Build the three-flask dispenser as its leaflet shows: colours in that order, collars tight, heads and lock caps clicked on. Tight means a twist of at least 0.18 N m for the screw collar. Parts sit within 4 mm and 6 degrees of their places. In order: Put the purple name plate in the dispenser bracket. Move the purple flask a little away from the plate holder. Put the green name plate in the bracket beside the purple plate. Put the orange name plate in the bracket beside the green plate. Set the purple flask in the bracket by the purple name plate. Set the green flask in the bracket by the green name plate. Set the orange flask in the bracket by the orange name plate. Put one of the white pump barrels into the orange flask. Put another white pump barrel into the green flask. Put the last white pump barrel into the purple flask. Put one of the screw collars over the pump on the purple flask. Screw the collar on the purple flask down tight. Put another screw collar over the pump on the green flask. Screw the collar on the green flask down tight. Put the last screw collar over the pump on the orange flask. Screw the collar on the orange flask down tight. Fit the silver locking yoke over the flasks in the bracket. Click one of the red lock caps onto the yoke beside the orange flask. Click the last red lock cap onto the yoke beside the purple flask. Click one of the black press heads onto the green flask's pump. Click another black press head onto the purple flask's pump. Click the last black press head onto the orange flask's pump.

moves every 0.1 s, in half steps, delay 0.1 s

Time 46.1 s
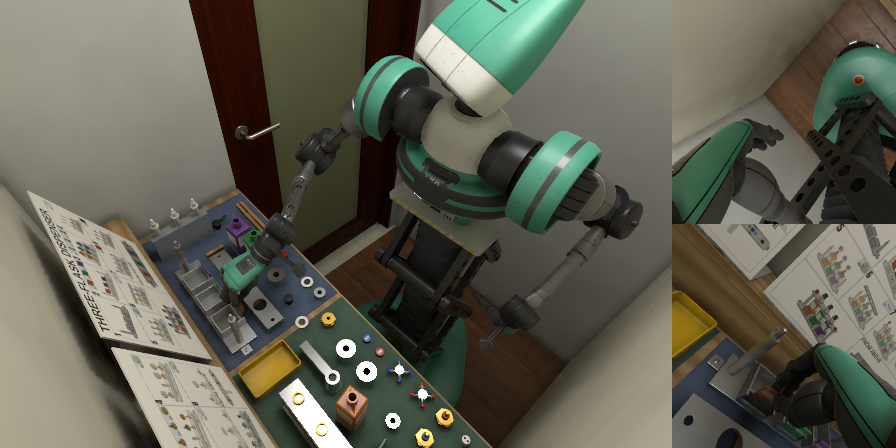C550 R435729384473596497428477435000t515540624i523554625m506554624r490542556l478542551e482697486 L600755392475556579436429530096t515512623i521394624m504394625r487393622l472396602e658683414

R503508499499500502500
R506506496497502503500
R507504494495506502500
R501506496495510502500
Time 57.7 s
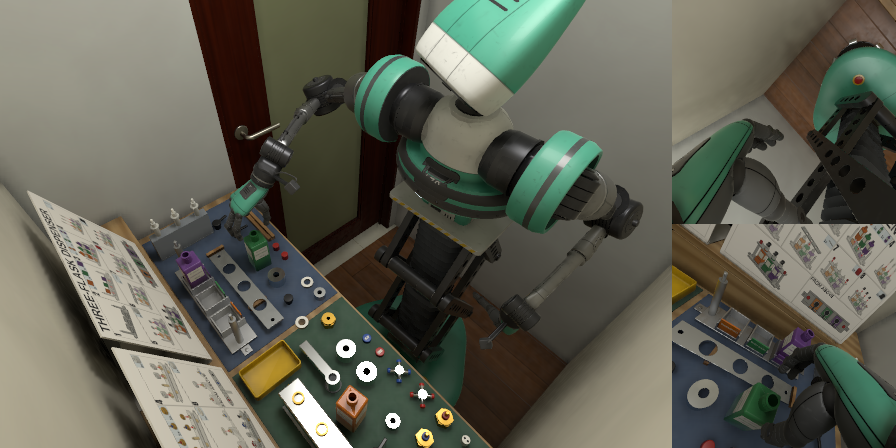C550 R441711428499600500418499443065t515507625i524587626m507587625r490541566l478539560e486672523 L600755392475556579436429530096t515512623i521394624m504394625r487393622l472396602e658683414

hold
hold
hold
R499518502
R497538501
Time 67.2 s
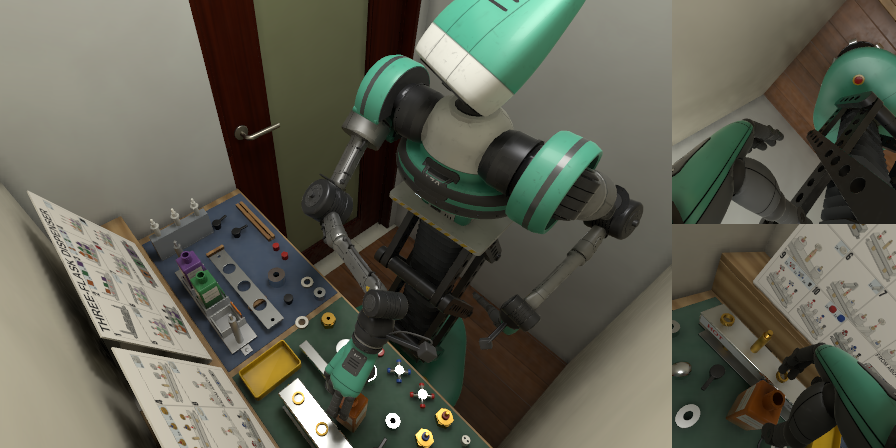C550 R504716321498600500439499421065t515507624i524586626m506587626r490541566l479539560e490680421 L601755392475556579436429530096t515512623i521394624m504394625r487393622l472396602e658683414

R499542502t500505500i500497500m500495500e488492504
R499538502m500495500e489490502
R500520500t500504500m500495500e493494502
R500506500t500504500i500497500m500495500e497498501
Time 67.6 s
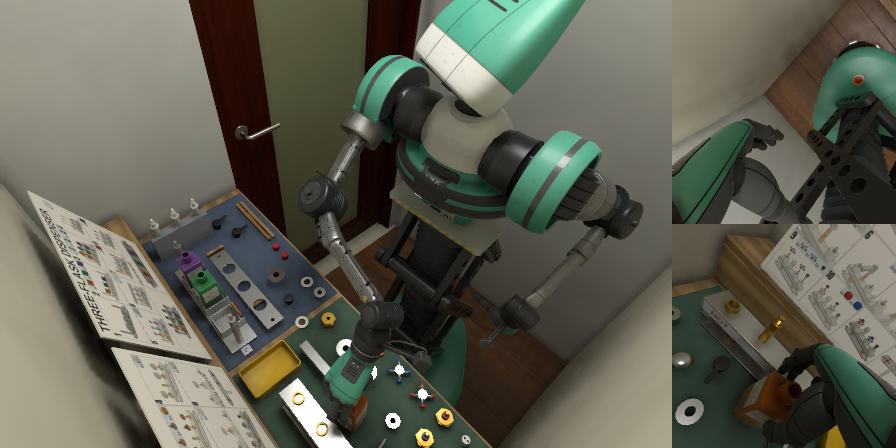C550 R504725321499600500439499421057t515511624i524584626m506582626r490541566l479539560e488678421 L600755392475556579436429530096t515512623i521394624m504394625r487393622l472396602e658683414

Rt500504500i500497500m500495500
Rt500504500i500497500m500495500
Rt500504500i500496500m500494500
R500500500t500499500i500495500m500500499
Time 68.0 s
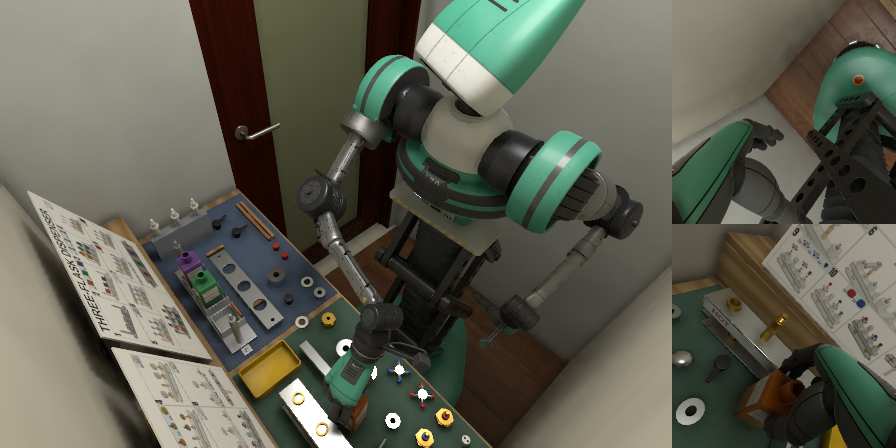C550 R504725321499600500439499421049t515514625i524580626m506577626r490541566l479539560e488678421 L600755392475556579436429530096t515512623i521394624m504394625r487393622l472396602e658683414

Ri500494500
Ri500494500
Rt500501500i500498499
Rt501510499i499496499m500496500r500500499l500500499
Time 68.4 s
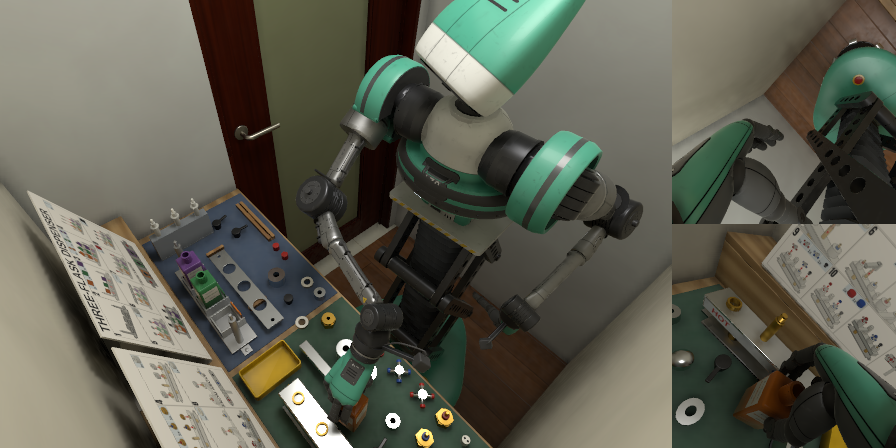C550 R504726321499600500439499421049t515512625i524575626m506577625r490541566l479539560e488678421 L600755392475556579436429530096t515512623i521394624m504394625r487393622l472396602e658683414

Rt501519497i499493498m500492498r500500497l500500497
Rt502524496i499489498m500490498
Rt501522496i499488498r500500497l501500497
Rt502522496i499487498m500489498r500500497l501501497
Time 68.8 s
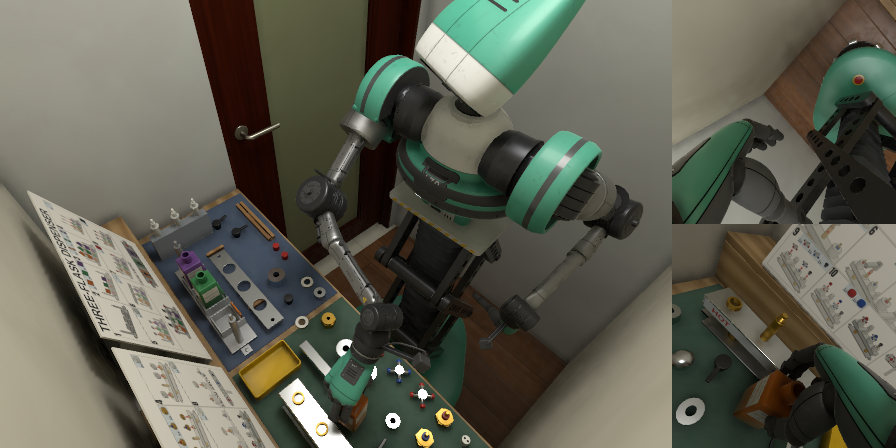C550 R504726321499600500439499421045t515516624i524575625m506576625r490540563l479539557e488678421 L600755392475556579436429530096t515512623i521394624m504394625r487393622l472396602e658683414

hold
R500496500r500500497l500500498
R497476501m499490497r500500497l500500498
R494450504
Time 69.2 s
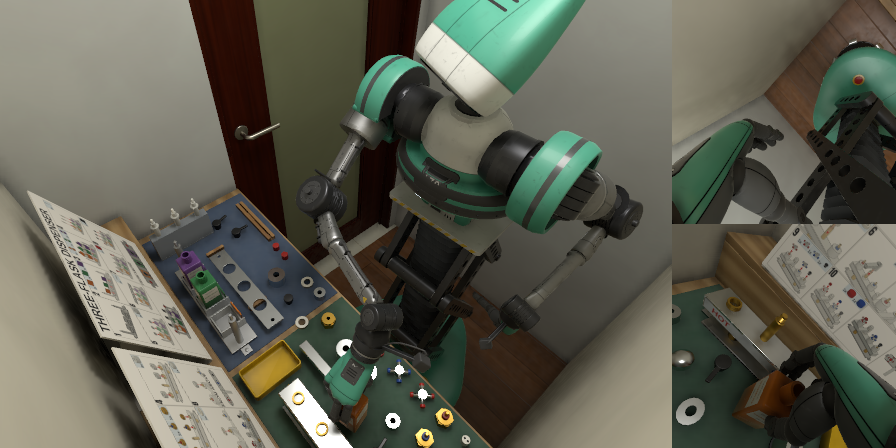C550 R504724321499600500439499421045t515515624i524575626m507575625r491540560l479539554e487678421 L600755392475556579436429530096t515512623i521394624m504394625r487393622l472396602e658683414

R482428513500502500500r499501497l500501498
R470416523500504500500
R453418534500504500500
R441426542500504500500r500501499l500501499e450476530
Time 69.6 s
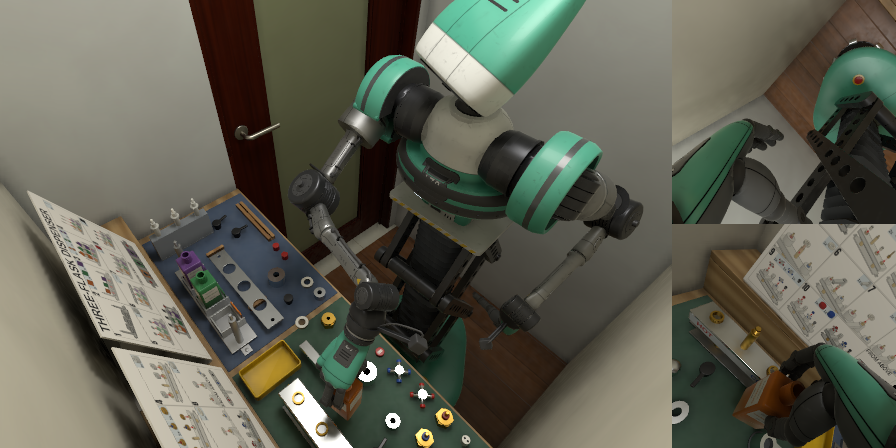C550 R498707326499600500437499422045t515515624i524575626m506575625r490541557l479540552e481674424 L601755392475556579436429530096t515512623i521394624m504394625r487393622l472396602e658683414

R430438549501506498500e447478538
R425444551503506499500
R423452552502506501500r500501499
R422458554500506500500
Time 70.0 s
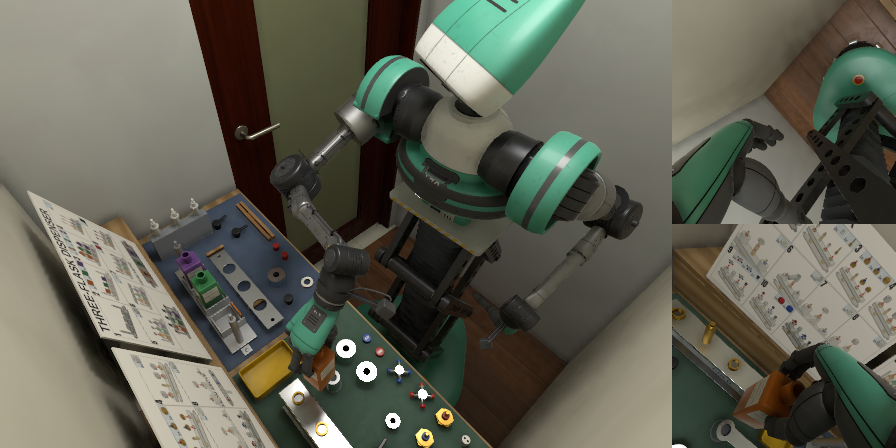C550 R483695336499600500434499425045t515515624i524575626m506575625r490542556l478541551e471670433 L600755392475556579436429530096t515512623i521394624m504394625r487393622l472396602e658683414

R421466558500508500500
R419470557502508501500
R417474556502506501500e467484560
R416478558501506498500e468484563
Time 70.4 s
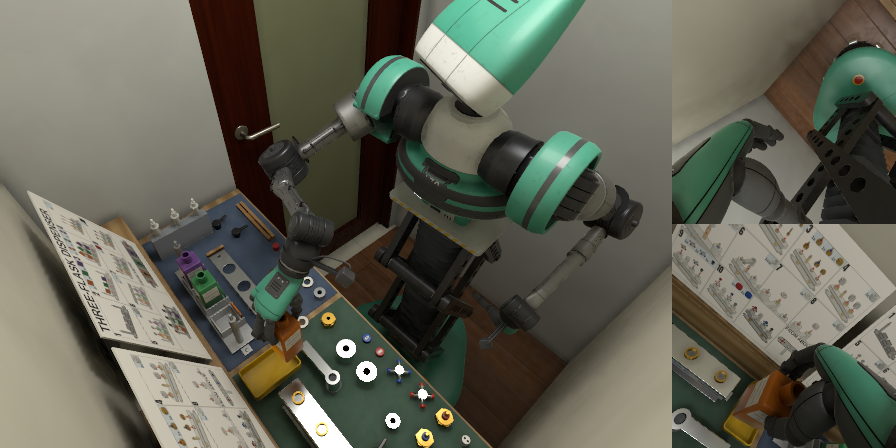C550 R465689349499600500430500429045t515515624i524575626m506575625r490542556l478541551e463668446 L600755392475556579436429530096t515512623i521394624m504394625r487393622l472396602e658683414

R416482558500508500500e474488563
R416490558500508500500e479492562
R416492558500506500500
R415500560502506501500
